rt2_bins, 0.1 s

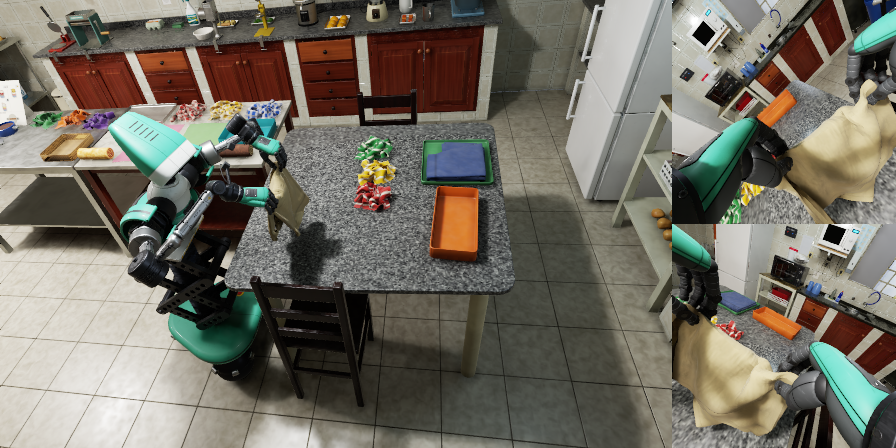R 524 -101 1117, 11 36 -93, 98 13 16, 0, tips 18 44 122, 24 59 126, 4 57 125, -13 51 122, -28 54 109. L 521 67 1156, 11 4 -99, -98 18 -11, 1, tips 17 -44 122, 18 -61 125, 4 -58 125, -12 -54 120, -27 -56 109. Base. Camera 1069 -1245 2109, -19 71 -68, 98 14 -13

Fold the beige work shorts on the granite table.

0 128 129 128 137 128 128 255 128 128 128 128 128 128 128 127 128 128 128 128 128 128 128 128 127 134 136 128 128 255 128 128 128 128 128 128 128 128 128 128 128 128 128 128 128 128 128 128
